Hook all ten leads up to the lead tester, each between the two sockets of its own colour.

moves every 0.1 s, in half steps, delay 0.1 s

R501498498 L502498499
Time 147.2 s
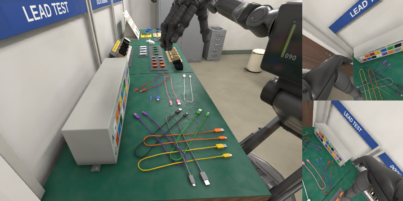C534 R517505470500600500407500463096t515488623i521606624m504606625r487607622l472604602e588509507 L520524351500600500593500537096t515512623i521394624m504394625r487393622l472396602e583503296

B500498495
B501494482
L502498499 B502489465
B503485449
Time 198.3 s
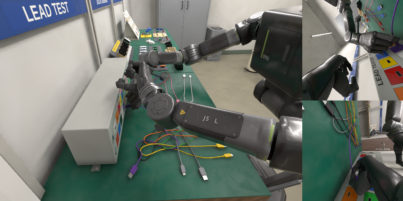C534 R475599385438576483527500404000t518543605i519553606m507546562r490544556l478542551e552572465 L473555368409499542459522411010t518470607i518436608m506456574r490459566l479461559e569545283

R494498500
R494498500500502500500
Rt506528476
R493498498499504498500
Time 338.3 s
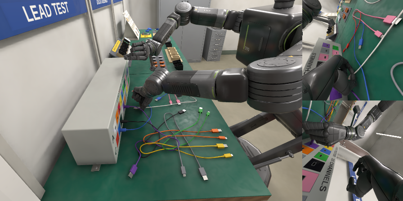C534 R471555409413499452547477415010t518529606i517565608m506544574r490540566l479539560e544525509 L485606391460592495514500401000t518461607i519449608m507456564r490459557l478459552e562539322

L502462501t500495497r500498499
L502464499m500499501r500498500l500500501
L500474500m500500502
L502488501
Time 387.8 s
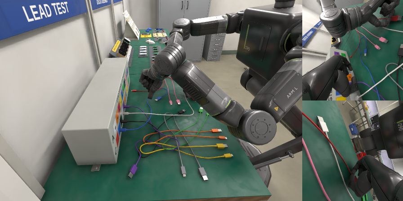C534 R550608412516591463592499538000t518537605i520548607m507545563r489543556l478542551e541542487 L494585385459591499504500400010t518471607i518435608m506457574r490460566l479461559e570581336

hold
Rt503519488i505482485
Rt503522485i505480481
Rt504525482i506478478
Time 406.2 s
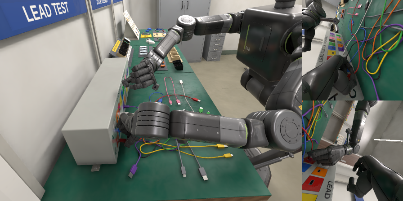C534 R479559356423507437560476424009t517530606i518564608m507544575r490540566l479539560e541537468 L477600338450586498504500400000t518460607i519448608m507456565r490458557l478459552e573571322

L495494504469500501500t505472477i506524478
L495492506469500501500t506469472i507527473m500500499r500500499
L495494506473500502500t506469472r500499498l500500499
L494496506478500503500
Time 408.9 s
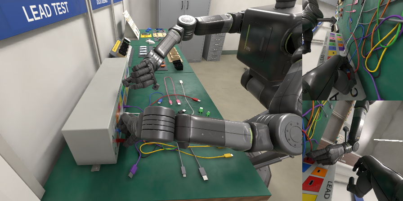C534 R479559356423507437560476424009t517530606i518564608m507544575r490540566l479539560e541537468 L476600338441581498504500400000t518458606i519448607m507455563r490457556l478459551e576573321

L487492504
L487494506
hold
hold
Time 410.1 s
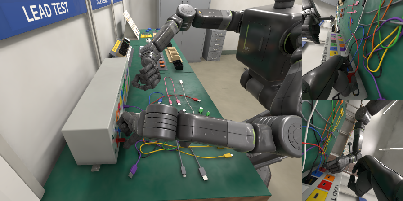C534 R487566366438527426574489434000t518536604i519557606m506544572r490540564l478539558e541525476 L477597338440580498504501400009t518470607i518436607m507457571r490459562l478461557e578573319

R537526547529474493500e505474509 L556458525500500487500t500498499i500502500r500500502
R535526548531474491500e503482503 L566448539500500485500r500500502l501500501
R535526548531474491500e502488501 L574440553501500483500i500501500
R537528547531474493500e501496502 L576438557501500481500l500500501
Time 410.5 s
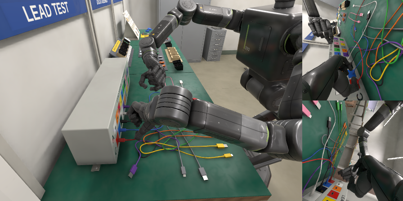C534 R495573375453545424585498447005t517532606i518562608m506544574r490540566l478539559e541519478 L487590342445584498504500400010t518471606i517435608m506457574r490459565l479461559e583573315

R537528547529474493500e500498500 L571442554501500481500
R537526547529474493500e499500496 L564446552501500483500
R537528545531474493500e498508494 L550458539500500487500
R537526545531472493500e501512496 L536468529502500491500
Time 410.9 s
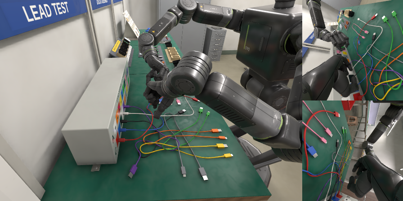C534 R502579385469562428593503463005t517532606i518562608m506544574r490540566l478539559e541518479 L501579352456590498504500400010t518471606i517435608m506457574r490459566l478461560e585570312

R537528545531474493500e498516492 L519484515
R537526545529474493500e498516492
R539528545531474493500e497522490
R537526545529474493500e498518486 L501496502
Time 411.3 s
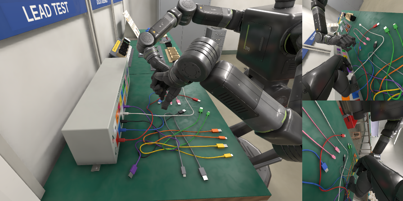C534 R509585393483576437598504479005t517532606i518562608m506544574r490540566l478539559e541520479 L506575356459591499504501400010t518471606i517435608m506457574r490459566l478461560e585569311

R536526543529476493500e499514484
R533524540525478494500e500512485
R526518532519482494500e498516486
R517510522513488496500
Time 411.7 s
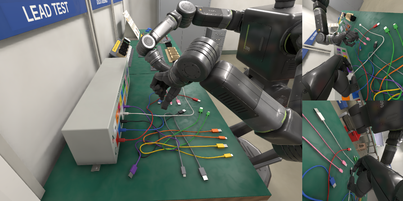C534 R517592403497589454600502498005t517532606i518562608m506544574r490540566l478539559e541523477 L506575356459591499504501400010t518471606i517435608m506457574r490459566l478461560e585569311

R510504512508494498500
hold
hold
hold
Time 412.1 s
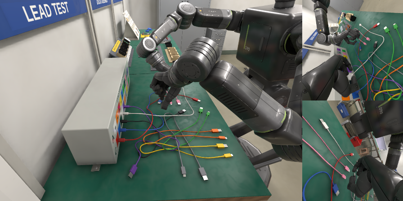C534 R519594406502591459600500504005t517532606i518562608m506544574r490540566l478539559e541524476 L506575356459591499504501400010t518471606i517435608m506457574r490459566l478461560e585569311

hold
R502498501
R504498499
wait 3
R501520502500494500500
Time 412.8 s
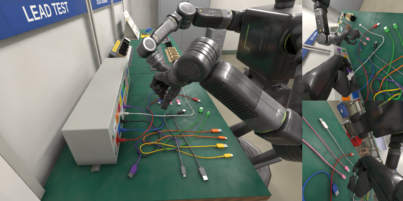C534 R520594405502591459600500504005t517532606i518562608m506544574r490540566l478539559e541524476 L506575356459591499504501400010t518471606i517435608m506457574r490459566l478461560e585569311

R501542502500490500500
R502550501500490500500e499550484
R501540502500492500500e501548489
R502530501e500542494
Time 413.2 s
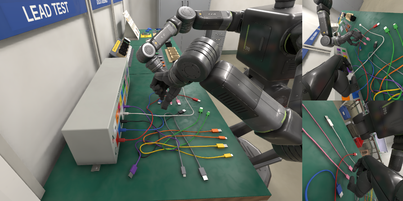C534 R520600405504591460600500509005t517532606i518562608m506544574r490540566l478539559e541530473 L506575356459591499504501400010t518471606i517435608m506457574r490459566l478461560e585569311

R502522501e501532496
R502518501e501524498
R501516502e501520498
Re501514498
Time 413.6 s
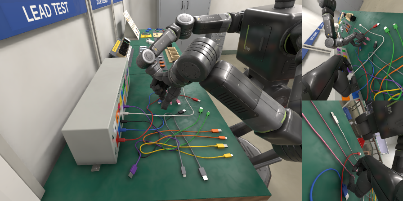C534 R520606405505591460599499511005t517532606i518562608m506544574r490540566l478539559e541536473 L506575356459591499504501400010t518471606i517435608m506457574r490459566l478461560e585569311

hold
hold
hold
Rt500502500i500497500
R502498501t500505500i500495500
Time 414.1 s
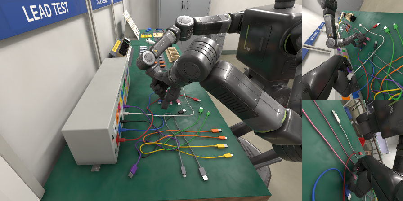C534 R520607405505591460599500511005t517532606i518562608m506544574r490540566l478539559e541538473 L506575356459591499504501400010t518471606i517435608m506457574r490459566l478461560e585569311

hold
Ri501495500
Ri500495500
Rt500501500i500495500
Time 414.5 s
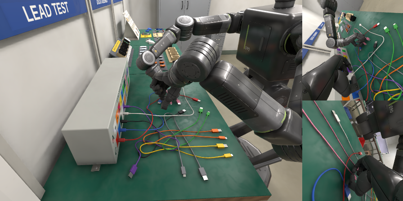C534 R520607405505591460599500511000t517537606i518557608m507543574r490540566l478539559e541538473 L506575356459591499504501400010t518471606i517435608m506457574r490459566l478461560e585569311

Rt500502500i500495499
Rt500503500i501495499
Rt500504500i501495498
Rt500505500i501495498
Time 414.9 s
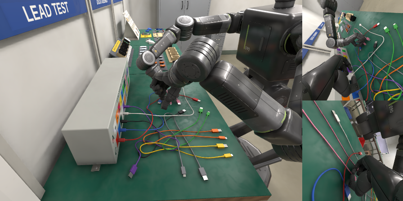C534 R520607405505591460599500511000t517538607i519552609m507543574r490540566l478539559e541538473 L506575356459591499504501400010t518471606i517435608m506457574r490459566l478461560e585569311

Rt500501499i500497498
Rt501504497i501494496m500500498r500500499l501500499
Rt501506496i502493495m500500497r500500497l501500497
Rt501505497m500500497
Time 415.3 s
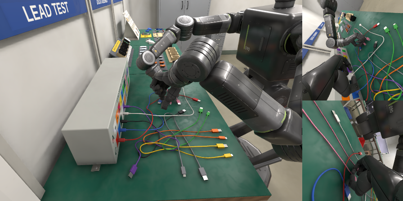C534 R520607405505591460599500511000t517539607i519552609m507543574r490540566l479539559e541538473 L506575356459591499504501400010t518471606i517435608m506457574r490459566l478461560e585569311

R502498501i501494496m500500497r500500497l501500497e501510498
Rt500504498i499495497m500500497r500500497l501500498e499514498
R502500499m500500497l500500498
Rm500500497r500500497l500500498
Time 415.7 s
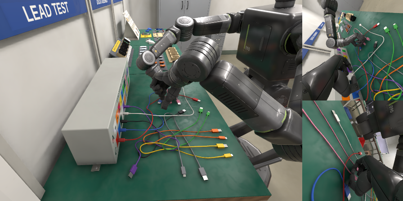C534 R520607405505591460599500511000t518539607i520551608m507544570r490540562l479539556e541539473 L506575356459591499504501400010t518471606i517435608m506457574r490459566l478461560e585569311

R502498499m500500497r500501498l500501498e501512498
R502498499t500506497m500500497r500501498e502516499
R502498499t500505498m500501498l500501499e502516499
Rr499501499l500501499e501512498
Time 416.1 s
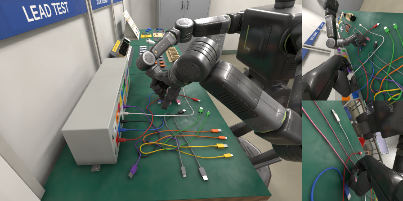C534 R520607405505591460599500511000t518538607i519552608m507544566r490541559l479540553e541541473 L506575356459591499504501400010t518471606i517435608m506457574r490459566l478461560e585569311

hold
R502498501
R502496501r500501500
R502490501e500504500
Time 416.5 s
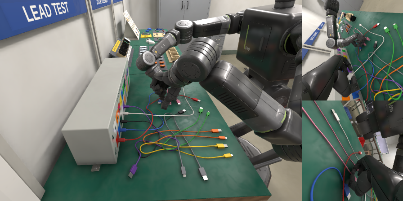C534 R520607404505591460599500511000t517538607i519552609m507545565r490541558l479541552e541542473 L506575356459591499504501400010t518471606i517435608m506457574r490459566l478461560e585569311

R502482501e501502502
R502474501e499496504
R502468501
R501462502
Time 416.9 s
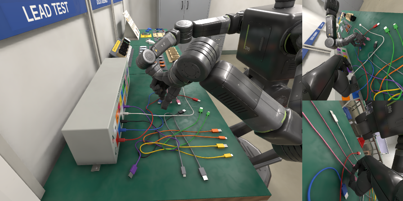C534 R520605404505591460599500511000t517538607i519552609m507545565r490542558l479541552e541542474 L506575356459591499504501400010t518471606i517435608m506457574r490459566l478461560e585569311

R501462502
R503476503
hold
R502496501
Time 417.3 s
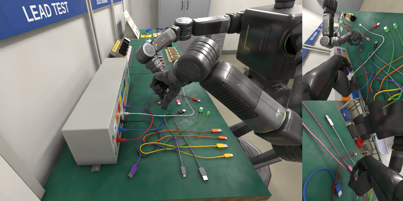C534 R520599404505591460599500511000t517538607i519552609m507545565r490542558l479541552e540539475 L506575356459591499504501400010t518471606i517435608m506457574r490459566l478461560e584569311

hold
hold
hold
R495496504500508500500t501509495i502492494m500500501l500500501 L494494516502504508500
R487496504500518500500t502514492i503487491 L487488533507506517500
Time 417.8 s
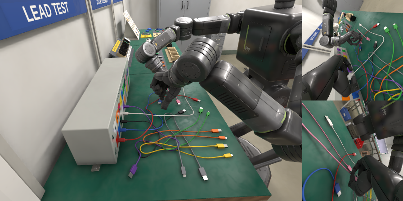C534 R520598404505591460599500511000t517538607i519552609m507545565r490542558l479541552e540539475 L505575356459591499504501400010t518471606i517435608m506457574r490459566l478461560e584569311

R479494506500528500500t502517490i503485489m500500499r500500499l500500499 L478484551512508526500
R475494508498534501500 L472482559513510529500
R473492508498536501500r500501498 L469482562514512533500
R473492506500538500500m500500499l500501499 L467480564515512535500
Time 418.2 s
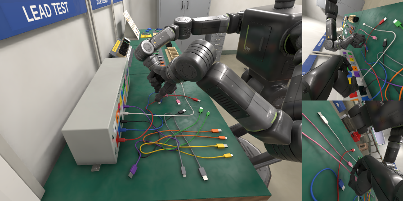C534 R516598405498591460600500494000t518539607i519552608m507545564r490542558l478541552e540539479 L501572364447584507498508400010t518471606i517435608m506457574r490459566l478461560e583573314

R473492506500538500500 L467482564515512535500
R473492508501538502500 L467482564515512535500
R471494513499538502500 L469482564517512535500
R470494518498538501500m500501499 L469482564517512535500
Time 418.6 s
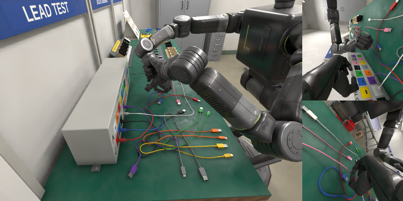C534 R508597406486592462594500465000t518539607i519552608m507545563r490543556l478542551e540538486 L492568379428565522486517402010t518471606i517435608m506457574r490459566l478461560e581579321

R469496522500538500500 L467480564515512535500
R468496524500538500500 L467480564515512537500
R468498526500538500500 L467482564515510535500
R468498526498538501500 L469482564517510535500
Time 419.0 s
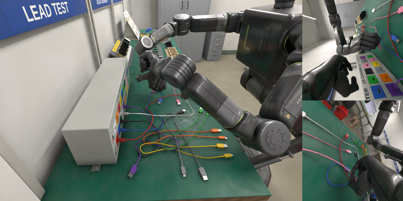C534 R501596410477591467581500442000t518539607i519552608m507546563r490543556l478542551e540537493 L485564392417543534473522406010t518471606i517435608m506457574r490459566l478461560e578585330

R468498526498538501500 L468480566517512535500e480524571
R468498526500538500500 L469482564515512535500e479520575
R469498528500538500500 L470482561514510533500
R471498530501538502500 L473484554513510529500
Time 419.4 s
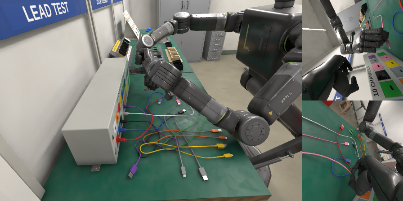C534 R494596416469591474563500423000t518539607i519552608m507546563r490543556l478542551e542535500 L478560405412519544460524411010t518471606i517435608m506457574r490459566l478461560e574590343

R478500532501538502500 L479486542509508524500
R481498535500538500500 L487490527507506517500e487496525
R486500538500538500500 L496494514503502510500e494496506
R486500538500536500500
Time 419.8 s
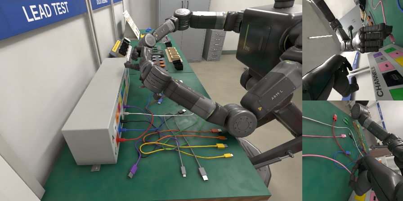C534 R489597423463592483541500409000t518539607i519552608m507546563r490543556l478542551e543532506 L474557413413503550452524415010t518471606i517435608m506457574r490459566l478461560e571590353

R488502537501536502500
R486502536499536502500 L502498499
R485506526499532504500
R483510513498526509500
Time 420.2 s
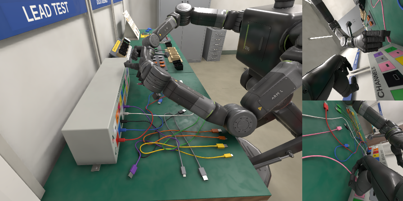C534 R486598430459591493517500401000t518539607i519552608m507546563r490543556l478542551e545526512 L474557413413502549452523415010t518471606i517435608m506457574r490459566l478461560e571590353

R485512500499520511500
R488512493499512511500
R494508494500506506500
R498500499501502504500
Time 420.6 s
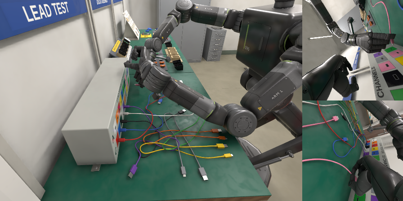C534 R482600431453588497505500400000t518539607i519552608m507546563r490543556l478542551e545522510 L474557413413503549452523415010t518471606i517435608m506457574r490459566l478461560e571590353

hold
R502496499
hold
hold
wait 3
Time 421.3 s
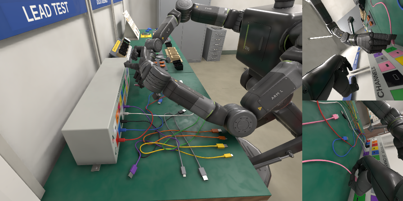C534 R482600431452588498504500400000t518539607i519552608m507546563r490543556l478542551e545521509 L474557413413503549452523415010t518471606i517435608m506457574r490459566l478461560e571590353

L501498498
hold
hold
hold
R484498496
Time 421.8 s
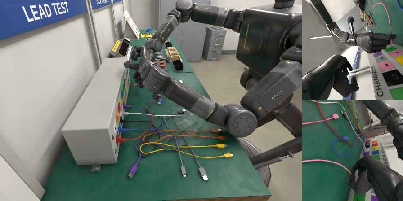C534 R482600431452588498504500400000t518539607i519552608m507546563r490543556l478542551e545521509 L473557412413503549452523415010t518471606i517435608m506457574r490459566l478461560e571590353

R469500495499498498500
R465500494
R472500496t502517488i503483487
R482498497500498500500r500500499
